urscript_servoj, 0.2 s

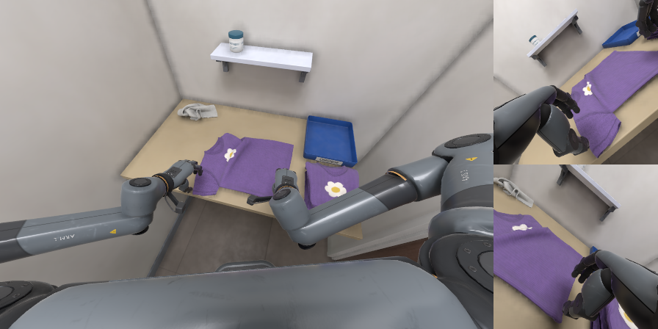R joints 60 63 -110 144 0 -97 129, 393 -136 93, 19 -5 -98, 93 -32 19, 47, tips 17 15 124, 26 79 125, 6 78 125, -15 78 121. L joints 28 88 -76 138 -14 -39 89, 437 166 99, 22 -7 -97, -89 39 -23, 47, tips 17 -15 124, 26 -78 124, 6 -78 125, -15 -79 121. Torso joints 684. Base. Head -4 55. Camera 122 -5 628, 57 -4 -82, -7 -100 0
servoj([1.0411, 1.1073, -1.9252, 2.5066, -0.0010, -1.6930, 2.2598]) # right
rq_move(130) # right
set_thumb([0.017, 0.015, 0.124]) # right
set_index([0.026, 0.079, 0.125]) # right
set_middle([0.006, 0.078, 0.125]) # right
set_ring([-0.015, 0.078, 0.121]) # right
servoj([0.4950, 1.5313, -1.3274, 2.4013, -0.2397, -0.6751, 1.5555]) # left
rq_move(130) # left
set_thumb([0.017, -0.015, 0.124]) # left
set_index([0.026, -0.078, 0.124]) # left
set_middle([0.006, -0.078, 0.125]) # left
set_ring([-0.015, -0.079, 0.121]) # left
set_torso([0.684])
set_base([0.000, 0.000, 0.0000])
set_head([-0.0698, 0.9580])

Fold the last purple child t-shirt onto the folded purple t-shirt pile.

servoj([0.8699, 1.1633, -1.6853, 2.5144, 0.0398, -1.6523, 2.0935]) # right
rq_move(131) # right
set_middle([0.006, 0.079, 0.124]) # right
set_ring([-0.016, 0.079, 0.122]) # right
servoj([0.6521, 1.5208, -1.3589, 2.3849, 0.0231, -0.6392, 1.3957]) # left
set_index([0.026, -0.079, 0.124]) # left
set_middle([0.006, -0.079, 0.124]) # left
set_ring([-0.016, -0.079, 0.121]) # left
set_base([0.000, 0.000, -0.0001])
